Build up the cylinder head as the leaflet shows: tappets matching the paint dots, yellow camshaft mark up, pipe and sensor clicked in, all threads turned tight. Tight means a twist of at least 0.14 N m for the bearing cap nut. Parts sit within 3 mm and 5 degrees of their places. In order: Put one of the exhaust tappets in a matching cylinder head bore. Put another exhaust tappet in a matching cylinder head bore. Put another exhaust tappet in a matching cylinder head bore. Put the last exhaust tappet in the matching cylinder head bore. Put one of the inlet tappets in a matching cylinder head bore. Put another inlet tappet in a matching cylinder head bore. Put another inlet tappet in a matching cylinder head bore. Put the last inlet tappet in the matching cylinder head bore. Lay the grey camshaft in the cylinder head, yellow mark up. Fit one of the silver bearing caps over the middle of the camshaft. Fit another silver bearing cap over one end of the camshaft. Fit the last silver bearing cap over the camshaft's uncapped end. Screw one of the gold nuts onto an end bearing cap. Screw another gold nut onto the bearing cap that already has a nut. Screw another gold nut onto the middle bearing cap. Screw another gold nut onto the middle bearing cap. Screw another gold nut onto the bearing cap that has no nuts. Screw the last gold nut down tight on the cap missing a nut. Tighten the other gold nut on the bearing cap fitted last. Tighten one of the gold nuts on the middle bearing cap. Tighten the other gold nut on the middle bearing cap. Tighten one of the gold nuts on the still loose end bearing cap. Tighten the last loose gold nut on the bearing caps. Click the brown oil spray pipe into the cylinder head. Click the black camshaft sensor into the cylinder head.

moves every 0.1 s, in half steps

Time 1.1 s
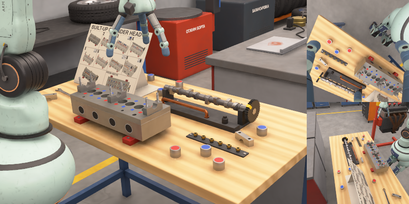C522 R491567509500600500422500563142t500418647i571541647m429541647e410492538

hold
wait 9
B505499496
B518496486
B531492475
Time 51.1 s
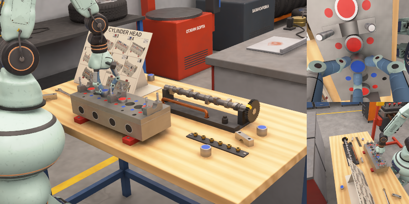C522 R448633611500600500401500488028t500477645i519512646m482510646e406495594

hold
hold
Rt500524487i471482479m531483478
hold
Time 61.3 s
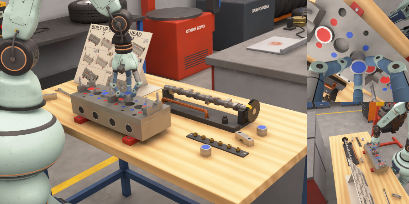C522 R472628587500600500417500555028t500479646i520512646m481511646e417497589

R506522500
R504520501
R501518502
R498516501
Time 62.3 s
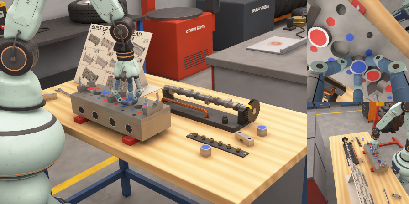C522 R473634587500600500417500555028t500480646i520512646m481512646e423500590

Rt500499500i499500500m501500500
Rt500498500i502501500m498501500
Rt500497500i503502500m497502500
Rt500494500i505502500m495503500
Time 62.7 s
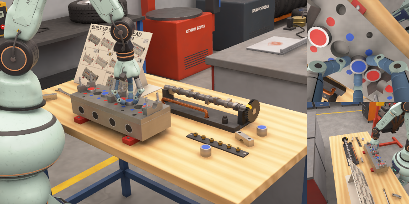C522 R473634587500600500417500555034t500476646i522513646m478513647e423500590

Rt500494500i504502500
Ri502501500
Rm499500500
R500488500
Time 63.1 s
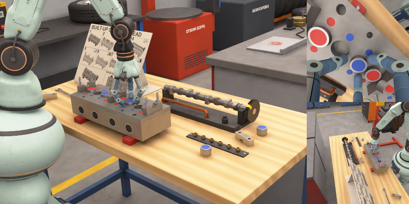C522 R473634587500600500417500555043t500471646i526515646m474515647e423500590

R500466500
R503438497
R511414490
R532416471500502500500
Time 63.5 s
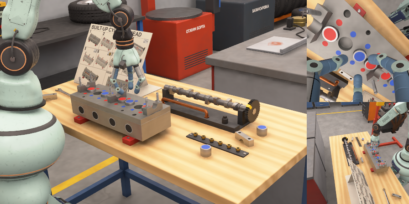C522 R474621586501600500417501555043t500471646i526515646m474515647e413496588

R560440448500506500500
R579470431501506502500
R588502425501506502500
R589520423498508501500
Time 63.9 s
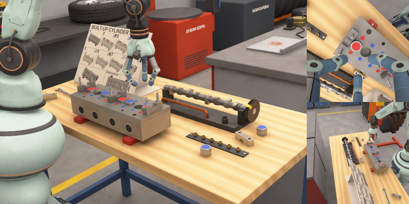C522 R489614573500600501419499559043t500471646i526515646m474515647e421498585

R589528423497508499500
R591528422499506498500
R589528423499506498500
R589530423497508499500
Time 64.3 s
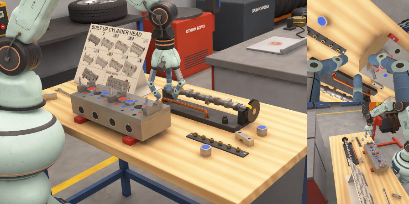C522 R509620556499600501422499563043t500471646i526515646m474515647e439508576

R589530423497508499500
R586540426499506498500
R580556433499506498500
R564574447499506498500
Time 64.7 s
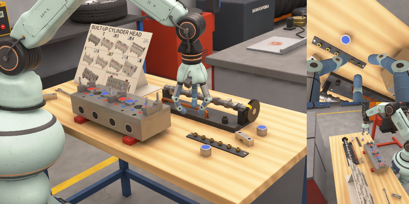C522 R527629540499600501426499567043t500471646i526515646m474515647e456524566

R546588462
R527584480499502496500
R511564494
R502540499
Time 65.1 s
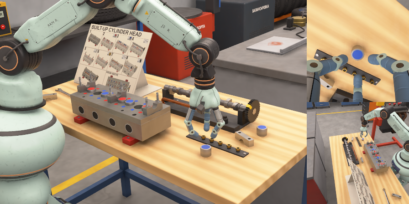C522 R534645534500600501427499568043t500471646i526515646m474515647e464537561

R500518500
hold
hold
R501520502
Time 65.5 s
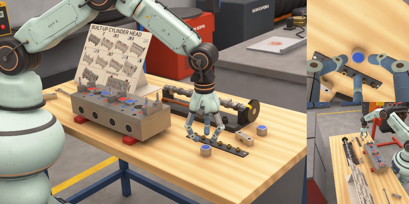C522 R534647534500600500427500568043t500471646i526515646m474515647e465537561

R501540502
R500546500
R500538500
R500522500
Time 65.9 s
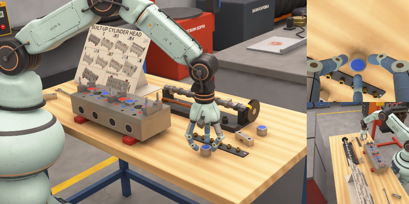C522 R534656535500600500427500568043t500471646i526515646m474515647e467542560

hold
hold
Rt500504500i496498500m505497500
hold
Rt500504500i496498500
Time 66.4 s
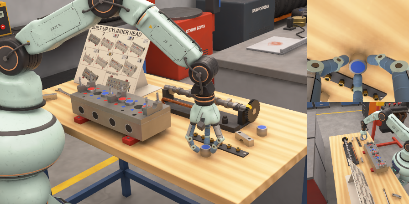C522 R534657535500600500427500568037t500474646i523514646m478513647e467543560

Rt500504500i496498500m505497500
Rt500504500i496497500m505497500
Rt500499500i499499500m501500499
Rt500509496i488493494m513493493
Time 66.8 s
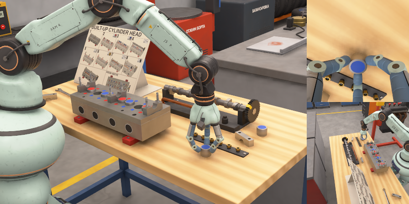C522 R534657535500600500427500568032t500475646i521512647m480512647e467543560

Rt500519491i477486486m524486485
R500496500t500526486i469482478m532482478
R500478500t500520491i476486486m524485485
R498454501t500517492i478488488m521487488
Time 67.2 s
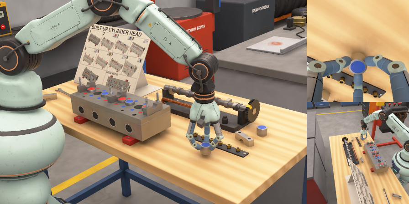C522 R533654535500600500427500568028t500477646i520511645m482511646e467541560

R494428506
R486408514t500519492i477487487m522486487
R470404524499498503500t500521490i474486484m525484484
R457404535499496503500t500524488i471484482m528482481
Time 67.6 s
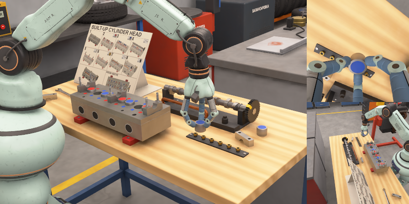C522 R529634538500600499426500568028t500477646i519511645m482511646e459529564

R445416548500494500500t500525487i470483480m529482479
R434430558501494502500
R424446566501494502500
R419456570501492502500
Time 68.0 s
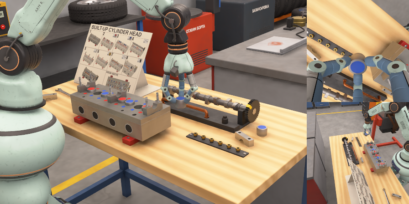C522 R514620551501600499423501564028t500477646i519511645m482511646e445512573

R417462571501492502500
R417464571501492502500
R417466571501492502500
R417472571501492502500
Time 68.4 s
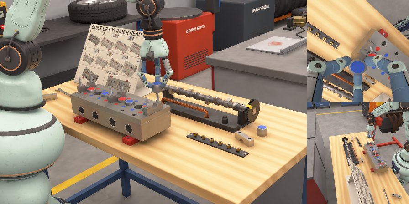C522 R496612567501600499419501559028t500477646i519511645m482511646e427501582

R418494572501492502500
R422520567501492504500
R445552548
R471572525501498502500
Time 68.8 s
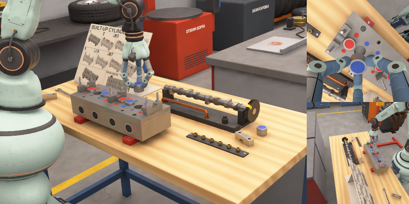C522 R482619579500600499417500555028t500477646i519511645m482511646e416497587

R487568511
R497548503
R500524500
Rm529481480
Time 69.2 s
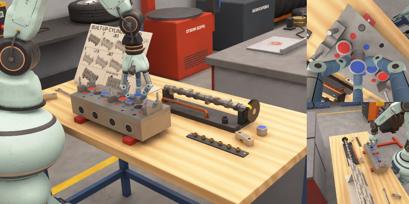C522 R481628580499600499417500555028t500477646i519511645m482511646e423500587

R498500501
hold
R500502500
R500512500499500498500
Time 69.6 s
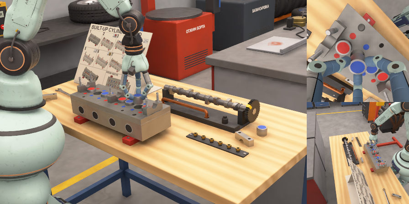C522 R481628580500600499417500555028t500477646i519511645m482510646e423500587

R500522500499500496500
R500522500499500496500
R500518500
hold
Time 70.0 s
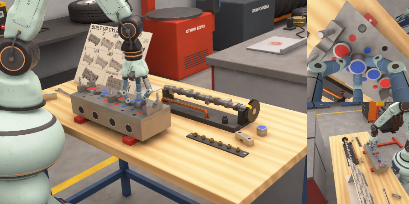C522 R481633580501600498417502555028t500477646i519511645m482510646e426501587

hold
hold
R500500500t500513494i484491492m516490492
Rt500501500i499500500m501500500
Rt500498500i502501500m498501500
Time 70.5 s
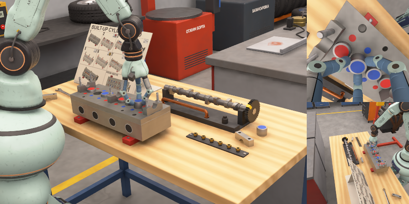C522 R481633580502600498417502555030t500476646i520512646m481511646e426501587

Rt500496500i503502500m497502500
Ri503501499m497501499
Ri502501500m496502500
Rt500498500i503501500
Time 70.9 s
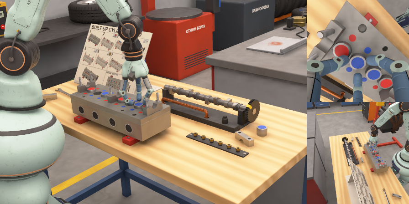C522 R481633580502600498417502555037t500473646i523513645m477513646e426501587

Ri502501501m497502501
R500488500t500498501i502501501
R500466500
R500442500
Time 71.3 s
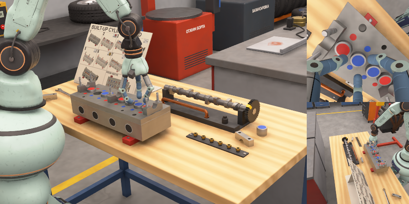C522 R481629580502600498417502555043t500470647i525515646m475515647e423500587

R497422499
R497422499
R500440500
R501464502
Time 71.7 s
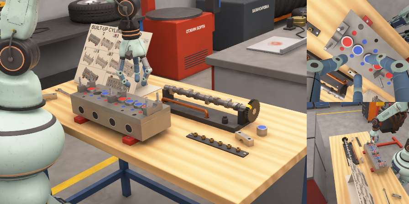C522 R480614580502600498417503555043t500470647i525515647m475515647e412495587

R501484502
R500498500
hold
hold
B499499501
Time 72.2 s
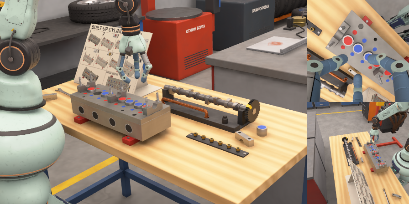C522 R481612580502600498417502555043t500470647i525515647m475515647e411495587

B498495503
B495489507
B492483511
B490479514
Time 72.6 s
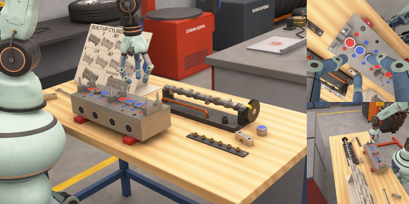C522 R482612578502600498416502554043t500470647i525515647m474515647e412495583

B488475516
B486471519
B485468521
B485466522
